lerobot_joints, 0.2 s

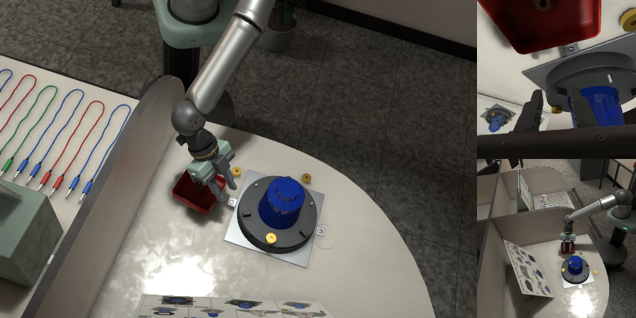R joints -20 56 -54 91 92 63 -105, 702 -61 94, 47 35 -81, -60 80 0, 34. Torso joints 438. Base. Camera 1218 -300 1169, -47 23 -85, 25 96 12
{"j1.pos": -20.1, "j2.pos": 56.1, "j3.pos": -53.8, "j4.pos": 90.7, "j5.pos": 91.6, "j6.pos": 63.4, "j7.pos": -105.0, "grip.pos": 31, "t1.pos": 438.3, "forward.pos": 0.0, "left.pos": 0.0, "turn_left.pos": 0.0}

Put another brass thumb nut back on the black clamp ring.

{"j1.pos": -25.8, "j2.pos": 53.3, "j3.pos": -55.0, "j4.pos": 100.9, "j5.pos": 91.4, "j6.pos": 59.4, "j7.pos": -107.2, "grip.pos": 31, "t1.pos": 438.0, "forward.pos": 0.0, "left.pos": 0.0, "turn_left.pos": 0.0}
